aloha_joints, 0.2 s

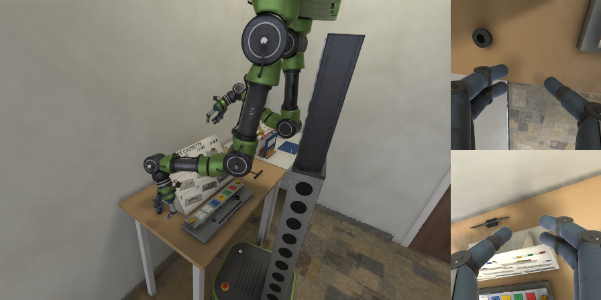R joints 15 -17 133 47 -81 96, 461 -220 1143, 50 0 -87, -35 -92 -20, 32, tips 0 -25 146, 12 24 146, -12 24 147. L joints 10 0 82 -14 -110 -24, 412 302 884, 15 0 -99, -96 22 -15, 43, tips 0 31 146, 12 -29 147, -12 -29 146. Torso joints 834. Base. Camera -80 851 1568, 34 -82 -46, -91 -41 6
[0.181, 0.000, 1.428, -0.243, -1.922, -0.417, 0.34, 0.000, 0.031, 0.146, 0.012, -0.029, 0.147, -0.012, -0.029, 0.146, 0.256, -0.294, 2.322, 0.818, -1.412, 1.680, 0.25, 0.000, -0.025, 0.146, 0.012, 0.024, 0.146, -0.012, 0.024, 0.147, 0.834, 0.000, 0.000, 0.000]

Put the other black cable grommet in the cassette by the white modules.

[0.241, 0.198, 1.149, -0.072, -1.925, -0.123, 0.34, 0.000, 0.031, 0.146, 0.012, -0.029, 0.147, -0.012, -0.029, 0.146, 0.257, -0.295, 2.323, 0.818, -1.412, 1.680, 0.25, 0.000, -0.025, 0.146, 0.012, 0.024, 0.146, -0.012, 0.024, 0.147, 0.834, 0.000, 0.000, 0.000]
